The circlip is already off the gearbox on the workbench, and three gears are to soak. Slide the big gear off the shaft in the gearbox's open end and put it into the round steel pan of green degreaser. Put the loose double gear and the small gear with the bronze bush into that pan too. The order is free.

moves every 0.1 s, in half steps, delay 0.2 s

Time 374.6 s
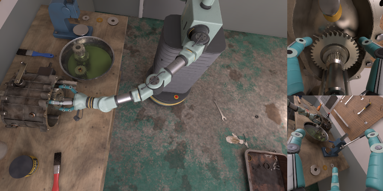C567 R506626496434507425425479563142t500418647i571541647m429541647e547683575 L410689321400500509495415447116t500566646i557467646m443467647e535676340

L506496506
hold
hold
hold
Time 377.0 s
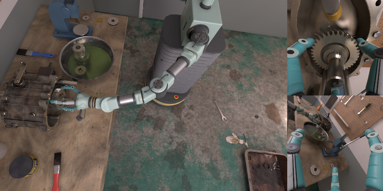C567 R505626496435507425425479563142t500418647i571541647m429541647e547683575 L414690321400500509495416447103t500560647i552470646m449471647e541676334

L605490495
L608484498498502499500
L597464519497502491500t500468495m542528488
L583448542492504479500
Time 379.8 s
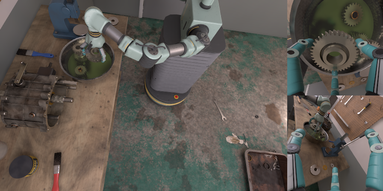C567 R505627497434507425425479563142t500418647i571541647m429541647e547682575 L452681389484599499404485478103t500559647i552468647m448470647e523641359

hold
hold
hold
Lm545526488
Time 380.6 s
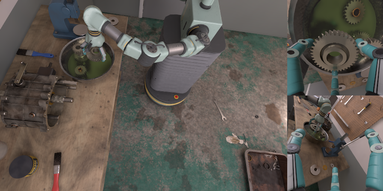C567 R505626497434507425425479563142t500418647i571541647m429541647e547682575 L452681390486599499404486478103t500559647i552469647m449470647e522641361

L503534499501500485500
L501568498502500480500
L502588501502500480500
L503592499
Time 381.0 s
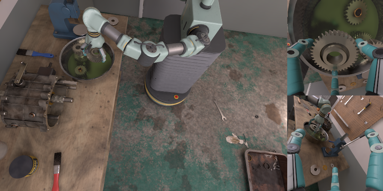C567 R506626496434507425425479563142t500418647i571541647m429541647e547682575 L452684390489599499403489478103t500559647i552469647m449470647e521642362

L504582499
L506562500t500465494i453529485m546527486
L506544500t500463493
L504524501
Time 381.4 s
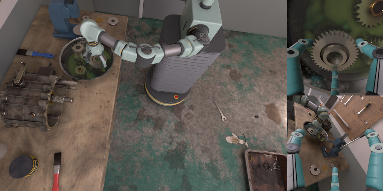C567 R505627496434507425425479563142t500418647i571541647m429541647e547682575 L451700389498600500403498478103t500559647i552469647m449470647e519650363

L504508501
hold
L504494501
hold
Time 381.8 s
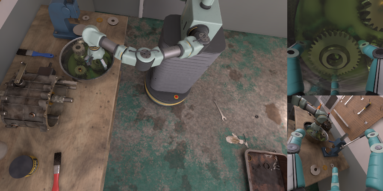C567 R506626496434507425425479563142t500418647i571541647m429541647e547682575 L452706389498600500403498478103t500559647i552469647m449470647e518654362

hold
L504498501t500467495i457526488m542525489
Lt500482499i474516497m525515497
L504496501t500499501i495504501m504503501
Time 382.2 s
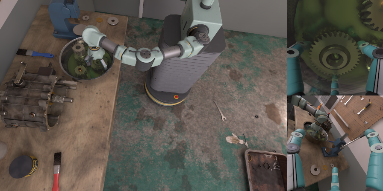C567 R506626496434507425425479563142t500418647i571541647m429541647e547682575 L452707389498600500403498478103t500559647i552469647m449470647e518654362

Lt500504500i503499500m496498500
Lt500504500i504498500m496498500
Lm496498499
Lm498499500
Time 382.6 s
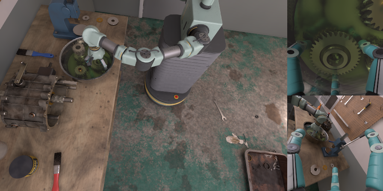C567 R506626497434507425425479563142t500418647i571541647m429541647e547682575 L452707389498600500403498478107t500562647i553469647m447469647e518654362

Lm499500500
Lt500499500i499500500m501500500
hold
hold
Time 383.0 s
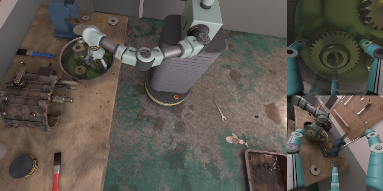C567 R506626497434507425425479563142t500418647i571541647m429541647e547683575 L452706390498600500403498478114t500565647i556467647m444468647e518654362

hold
hold
L503498499
hold
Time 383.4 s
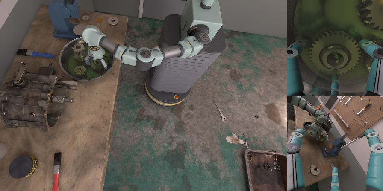C567 R506626497434507425425479563142t500418647i571541647m429541647e547683575 L452706390498600500403498478112t500564647i555467647m445468647e518654362

hold
L503476499499500502500t500509500i508496500m492496500
L503450499500500506500t500517500i515492500m485492500
L501414498499500510500m486492500
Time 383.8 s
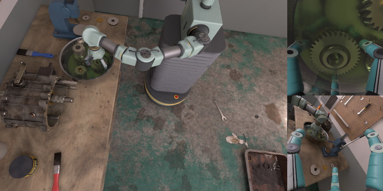C567 R506626497434507425425479563142t500418647i571541647m429541647e547683575 L452707389498600500403498478112t500564647i555467647m445468647e518654362

L503392499499500516500
L506380500496502526500t500503500i502499500
L512382502494502536500
L516394501493504542500
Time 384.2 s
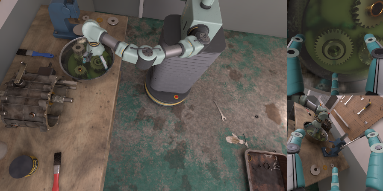C567 R506626497435507425425479563142t500418647i571541647m429541647e547683575 L451696389493600500403493478142t500581647i570459647m429459647e520648361

L518410502494506544500
L519424500494506544500
L518432502494506544500
L518438502493506546500
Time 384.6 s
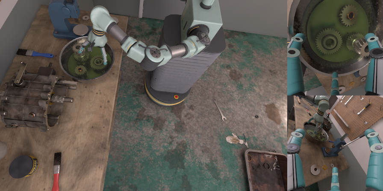C567 R506626497435507425425479563142t500418647i571541647m429541647e547683575 L453678389471596496406471480142t500582647i571459647m429459647e526641354

L520440502493506546500
L521442501492506544500
L520446502493506540500
L516456501495506534500
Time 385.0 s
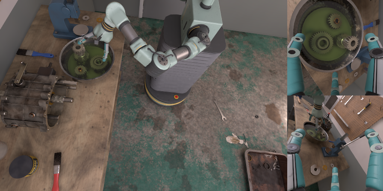C567 R506626497435507425425479563142t500418647i571541647m429541647e547683575 L454667389447585494417447485142t500582647i571459647m429459647e533640345

L512466502496504526500
hold
hold
L504494501
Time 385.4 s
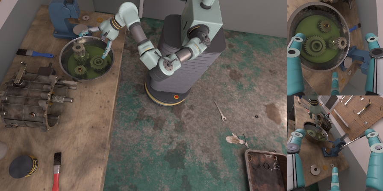C567 R506626497435507425425479563142t500418647i571541647m429541647e547683575 L457659390430572494429430490142t500582647i571459647m429459647e537641340

hold
hold
hold
hold
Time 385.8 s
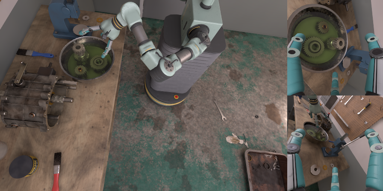C567 R506626497435507425425479563142t500418647i571541647m429541647e547683575 L457658390429570493431428490142t500582647i571459647m429459647e538641340

hold
hold
hold
hold
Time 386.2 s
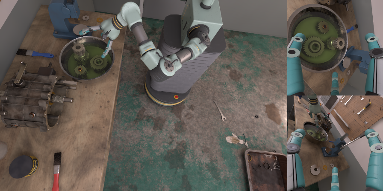C567 R506626497435507425425479563142t500418647i571541647m429541647e547683575 L457658390429570493431428490142t500582647i571459647m429459647e538641340

hold
hold
hold
hold
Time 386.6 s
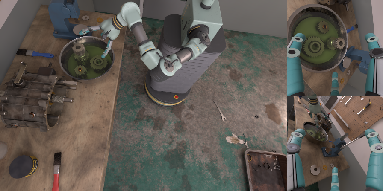C567 R506626497434507425425479563142t500418647i571541647m429541647e547683575 L457658390429570493431428490142t500582647i571459647m429459647e538641340

hold
hold
hold
hold
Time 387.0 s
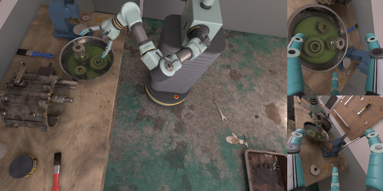C567 R506626497434507425425479563142t500418647i571541647m429541647e547683575 L457658390429570493431428490142t500582647i571459647m429459647e538641340

hold
hold
hold
hold
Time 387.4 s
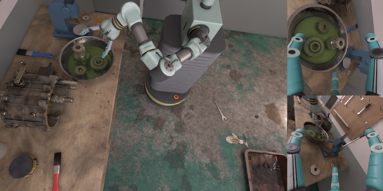C567 R506626497434507425425479563142t500418647i571541647m429541647e547683575 L457658390429570493431428490142t500582647i571459647m429459647e538641340

done
